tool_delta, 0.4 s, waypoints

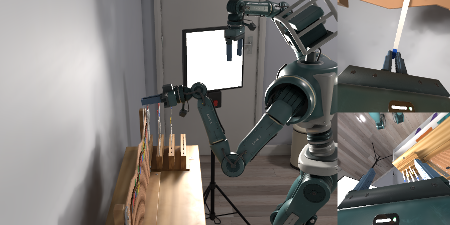R 275 423 1833, 0 100 0, -49 0 -87, 110. L -106 518 1529, -99 17 2, -2 0 -100, 11. Base. Camera 849, -1 35 94, 100 3 0

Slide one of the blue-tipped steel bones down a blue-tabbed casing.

R500500500 L582500512499500499499 B500500500
